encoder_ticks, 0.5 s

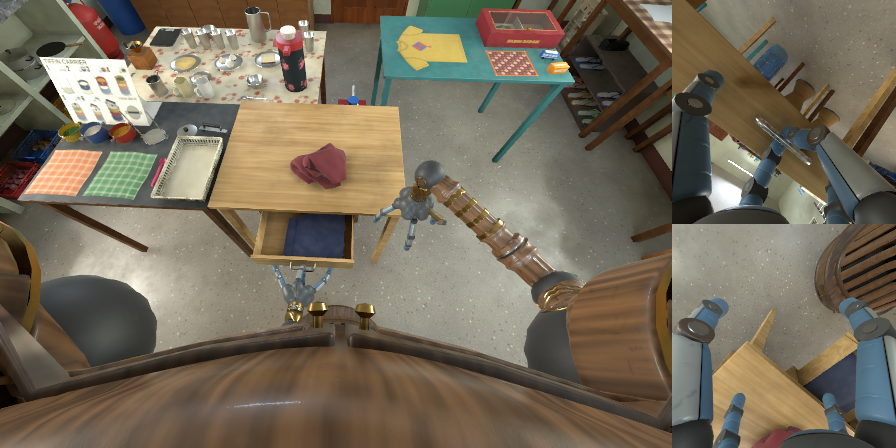R joints 72 43 -104 112 42 -96 -46, 533 -246 231, 0 0 -100, 0 100 0, 195, tips 0 -110 179, 109 0 179, 0 109 179, -109 0 179. L joints -28 -36 -7 89 -106 -33 120, 379 153 46, 91 -1 -42, -42 0 -91, 0, tips 0 9 179, 115 0 177, 0 -3 176, -124 0 174. Torso joints 538. Base. Camera 97 1 1077, 44 2 -90, 4 -100 0
2862,2540,860,3322,2525,950,1522,195,0,-110,179,109,0,179,0,109,179,-109,0,179,1729,1642,1969,3059,846,1674,3410,0,0,9,179,115,0,177,0,-3,176,-124,0,174,538,0,0,2048

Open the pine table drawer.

2863,2540,859,3322,2524,951,1522,195,0,-110,179,109,0,179,0,109,179,-109,0,179,1727,1611,1945,3066,821,1643,3436,0,0,-19,157,115,0,177,0,31,146,-129,0,171,538,0,0,2048
